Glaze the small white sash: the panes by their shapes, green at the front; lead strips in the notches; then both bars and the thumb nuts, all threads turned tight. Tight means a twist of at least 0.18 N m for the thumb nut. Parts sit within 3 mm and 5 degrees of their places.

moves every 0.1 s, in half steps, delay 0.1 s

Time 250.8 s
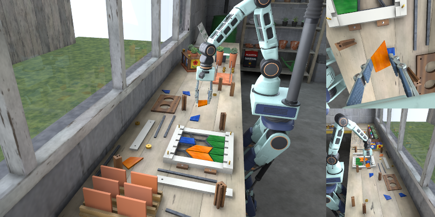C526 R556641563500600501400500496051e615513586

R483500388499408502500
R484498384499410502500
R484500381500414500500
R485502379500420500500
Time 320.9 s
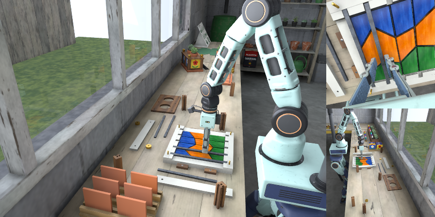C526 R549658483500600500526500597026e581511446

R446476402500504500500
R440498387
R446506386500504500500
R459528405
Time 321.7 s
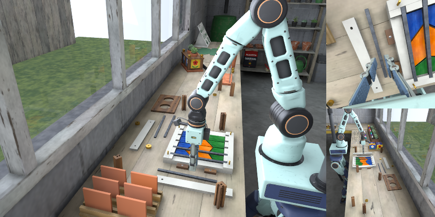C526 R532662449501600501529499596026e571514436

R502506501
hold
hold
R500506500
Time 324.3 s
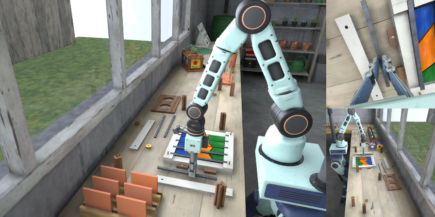C526 R531664451500600500529500596011e572514437

R447424571502498501500
R441440591
R449454603
R468474611
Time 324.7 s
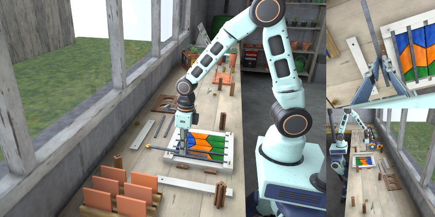C526 R520648467501600500528500596011e573514441

R489490618502498501500
R521496616
R554498604502498501500
R587498574502498501500
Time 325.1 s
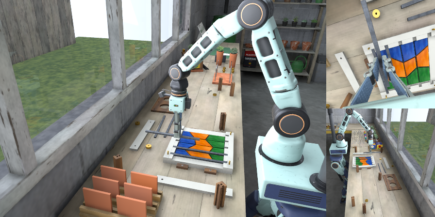C526 R521646492501600499527500596011e571516451

R607500546502498501500
R618504520
R615514499
R587540489
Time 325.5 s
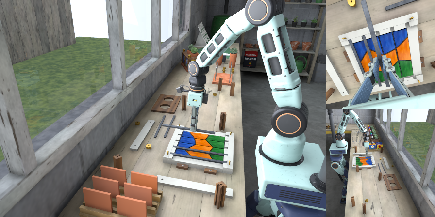C526 R544647501499600500526500597011e582512452

R553562489
R522560495
R507542498e469516519
R501518498
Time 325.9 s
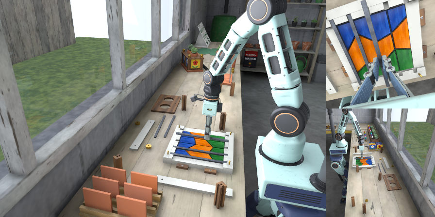C526 R554658499500600500526500597011e578515457

hold
hold
hold
R500506500
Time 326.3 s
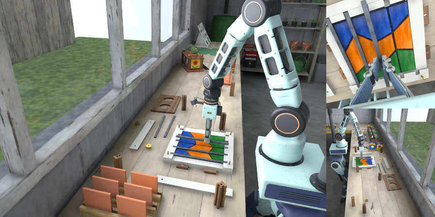C526 R554660499500600500526500597011e577515457

R500514500500498500500
R500518500
R498516499
R498512499
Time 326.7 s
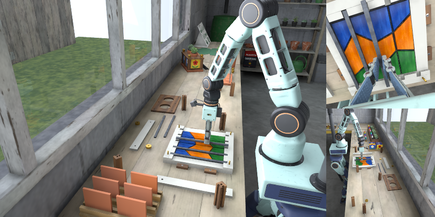C526 R554663499501600500525500597011e575517459

R500510500
R500510500
R499510502
R500506500
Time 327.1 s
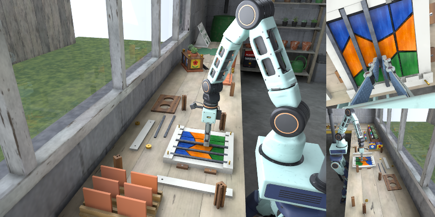C526 R554665499501600500525500597011e573518461

hold
hold
hold
R500500500500500500514
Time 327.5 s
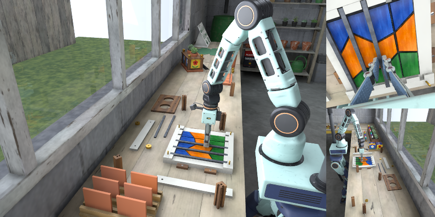C526 R554666499500600500525500597011e573518461

hold
hold
hold
hold
R500492500
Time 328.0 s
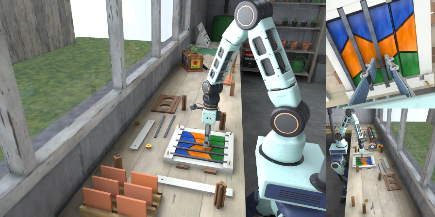C526 R554666499500600500525500597026e573518461

R499478502500502500500
R490444510500506500500
R474414522500512500500
R448422545500530500500
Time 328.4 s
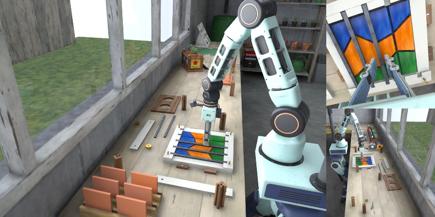C526 R552658500500600500528500596026e578514455

R424452567500550500500
R407478582498568499500
R403494584500580500500
R403500584500588500500
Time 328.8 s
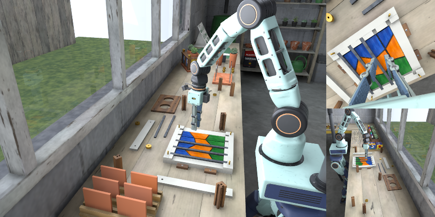C526 R536648515501600500564500577026e566521459

R403500584500590503500
R403500586502588501500
R405502585502584501500
R406512583502576501500
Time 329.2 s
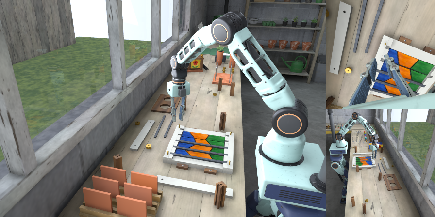C526 R515648533501600500598499522026e549537467

R413526578502562501500
R435552560500542503500
R458572538502524504500
R482564519503510503500
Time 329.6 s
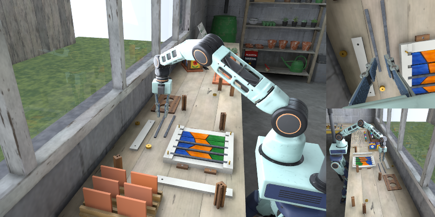C526 R499656547501600499598499482026e540557478

R495544506
R500522503
hold
hold
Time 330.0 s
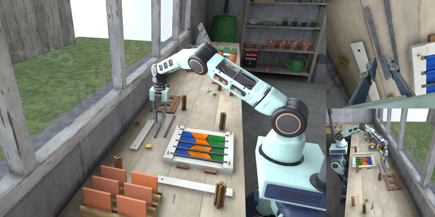C526 R497664549500600500598500479026e539561479

hold
R500506500
R500512500
R500522497
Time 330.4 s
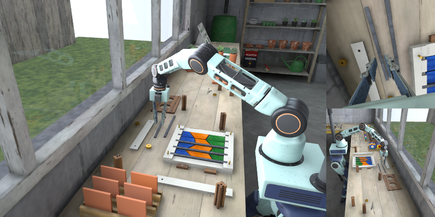C526 R497665549500600500598500480026e538561479

R500528497
R500528500
R499522502
R500514500
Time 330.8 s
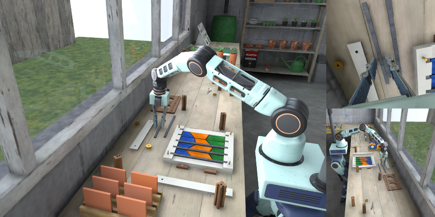C526 R497671549500600500598500480026e538564480

R500510500
hold
hold
hold
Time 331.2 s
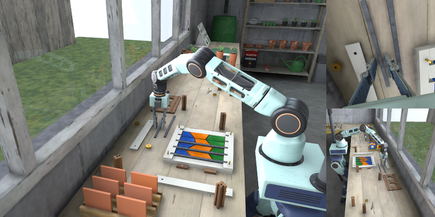C526 R497672549500600500598500480026e537564480

R500500500500500500474
hold
hold
hold
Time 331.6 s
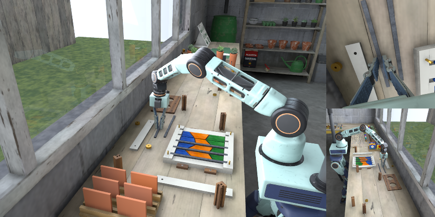C526 R497672549500600500598500480012e537564480

hold
hold
R500496500
R500490500
R505464497500498500500e503478487
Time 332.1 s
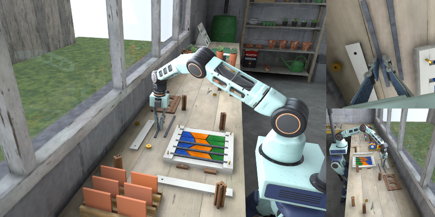C526 R497672549500600500598500480011e538564480

R516424490500494500500e510448475
R536404478500482500500
R562408463500466500500
R582430451500450500500
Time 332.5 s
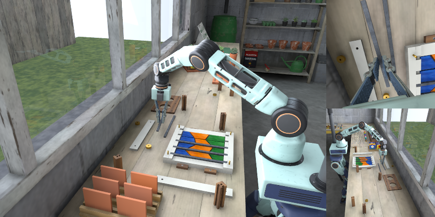C526 R502657545499600500599501489011e543548473

R595452444501434498500
R601474440500420497500
R602490439500412497500
R605498438500410497500
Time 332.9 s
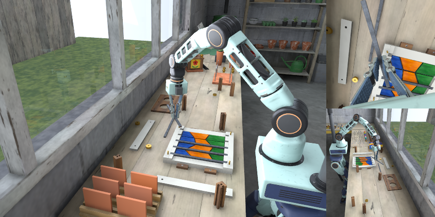C526 R523648533499600501591501540011e558528465

R606500437500410497500
R603500437498416499500
R605502438498426499500
R593518447500442497500
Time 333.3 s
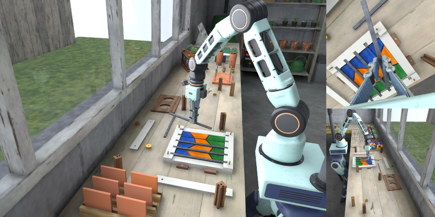C526 R546648520499600500548500587011e576517460

R564544462500462497500
R532556480498480499500
R514546493
R504526498
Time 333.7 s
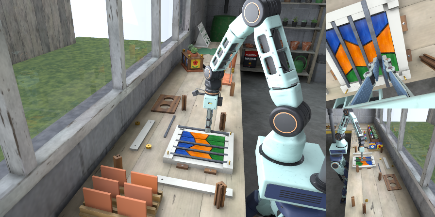C526 R558657512500600500525500597011e577517464

hold
hold
hold
hold
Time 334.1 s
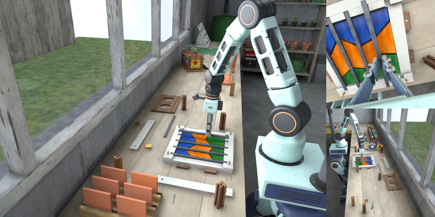C526 R558660512500600500525500597011e577518464

R497506500
R497514500
R500518500
R500516500
R500512500
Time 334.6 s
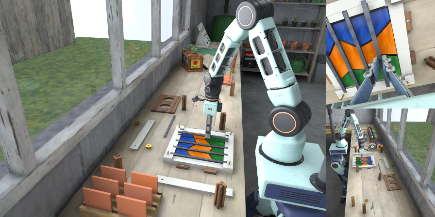C526 R558663512500600500526500597011e575520467

R500510500
R500510500
R500510500
R500506500
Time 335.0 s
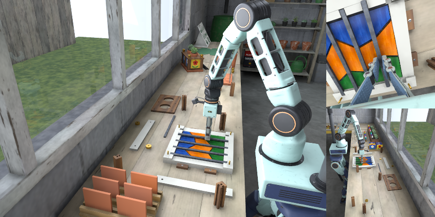C526 R558666512500600500525500597011e574521469

hold
hold
R500500500500500500514
hold
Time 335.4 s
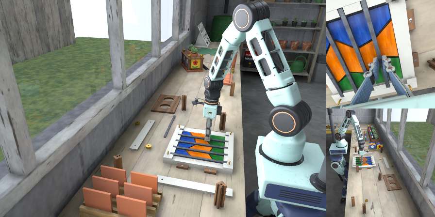C526 R558666512500600500525500597012e574521469

hold
hold
R501498498
R501494498
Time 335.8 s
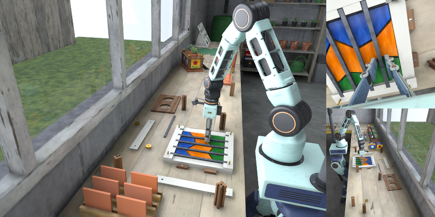C526 R558666512500600500525500597026e574521469

R499484502
R494450508500496500500
R482420519500488500500
R462426544500468500500
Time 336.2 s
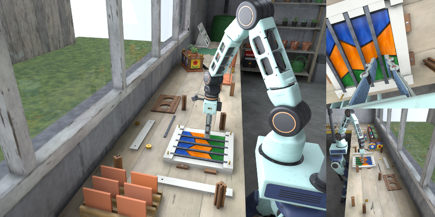C526 R556656514500600500522500598026e578517463

R440452570500446500500
R427478583500428500500
R425492586500416500500
R427500583502412501500e467546559
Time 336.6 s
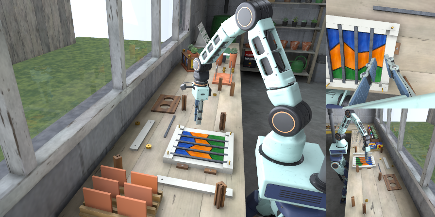C526 R541649530500600499472501596026e574522472

R427500583502410501500e470550558
R426500581502412501500
R427502583502414501500
R427512585503420503500
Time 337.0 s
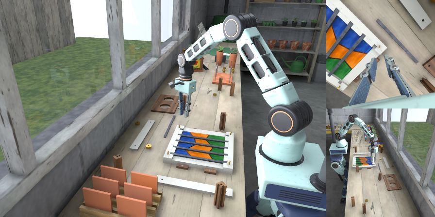C526 R526650548501600499419501558026e568535486

R430524582503432503500
R446546559503454503500
R466564535503478503500
R485558516502492501500
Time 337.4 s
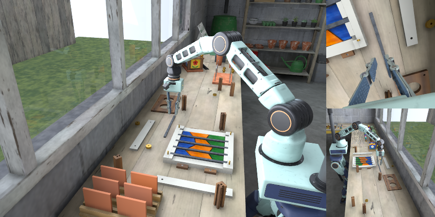C526 R514659561500600499403501526026e562552497

R496540505502498501500
R500518500
hold
hold
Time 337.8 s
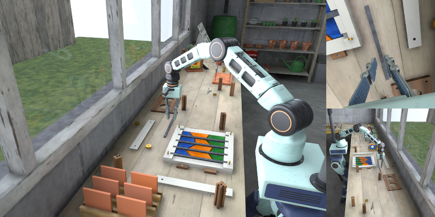C526 R514664562500600500403500525026e561555498

hold
R500506500
R498512499
R497522497
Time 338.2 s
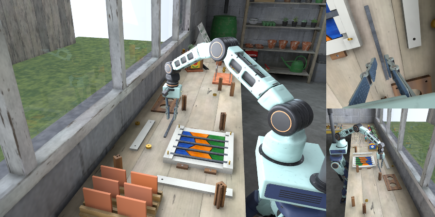C526 R514665561500600500403500525026e561555499

R496528499
R498528499
R498522499
R500514500
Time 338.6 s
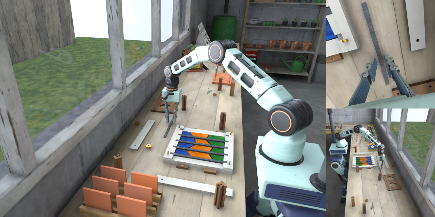C526 R513671561500600500403500525026e560558500

R499508502
R500504500
hold
hold
